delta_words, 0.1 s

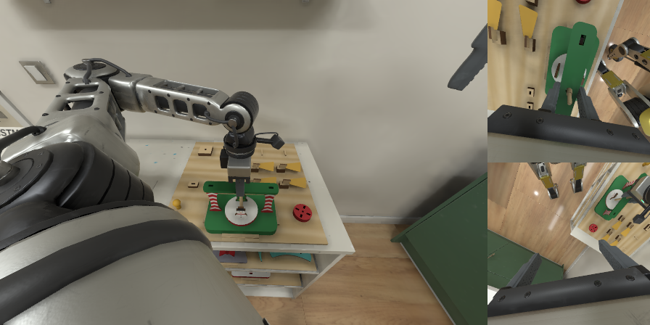R 231 35 110, 0 100 0, -69 0 72, 110. L -9 341 285, -1 100 -1, -3 -1 -100, 33. Base. Head 46 42. Camera 498, 0 67 74, 100 0 0

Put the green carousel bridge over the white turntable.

R right 0 L right 1 down 4 close 33 B500500500 E500500
